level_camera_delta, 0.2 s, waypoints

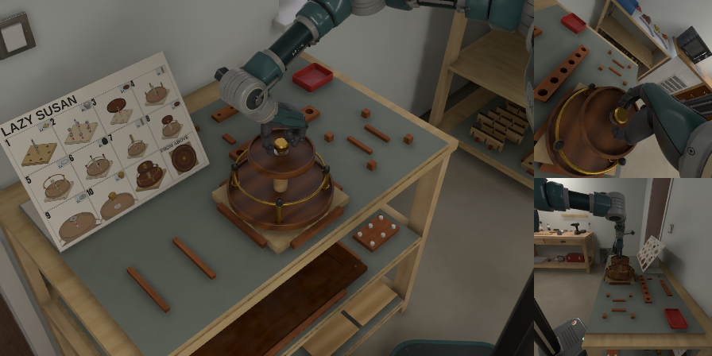R 30 870 984, 0 100 -1, 81 1 59, 42, tips 15 18 124, 23 75 126, 6 76 125, -10 40 66, -22 39 59. Base. Camera 1066, 0 70 71, 100 0 0

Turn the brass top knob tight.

R500500500501445500501t500500500i500500500m500500500r500500500l500500499 B500500500
